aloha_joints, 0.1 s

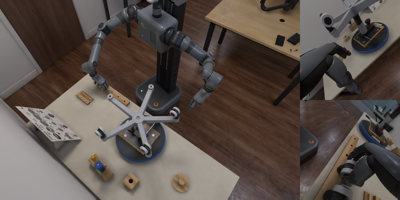R joints 48 42 -59 78 100 -66 -68, 550 -117 81, -6 -2 -100, -16 99 -1, 53, tips 17 12 123, 27 81 125, 6 81 125, -16 81 121. L joints -38 39 67 123 80 -90 -22, 241 607 324, -1 1 -100, -100 0 1, 96, tips 17 11 122, 29 -103 124, 6 -105 125, -13 -41 67. Torso joints 611. Base. Camera 948 951 1516, -35 -41 -84, -75 66 -1
[-0.661, 0.682, 1.162, 2.139, 1.404, -1.570, -0.388, 1.00, 0.017, 0.011, 0.122, 0.029, -0.103, 0.124, 0.006, -0.105, 0.125, -0.013, -0.041, 0.067, 0.834, 0.737, -1.021, 1.361, 1.739, -1.149, -1.195, 0.55, 0.017, 0.012, 0.123, 0.027, 0.081, 0.125, 0.006, 0.081, 0.125, -0.016, 0.081, 0.121, 0.611, 0.000, 0.000, 0.000]

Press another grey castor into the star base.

[-0.661, 0.683, 1.162, 2.138, 1.404, -1.570, -0.388, 1.00, 0.017, 0.012, 0.122, 0.029, -0.105, 0.124, 0.006, -0.105, 0.125, -0.013, -0.040, 0.067, 0.834, 0.738, -1.022, 1.363, 1.738, -1.148, -1.194, 0.48, 0.017, 0.017, 0.123, 0.027, 0.076, 0.125, 0.006, 0.076, 0.125, -0.016, 0.076, 0.121, 0.611, 0.000, 0.000, 0.000]
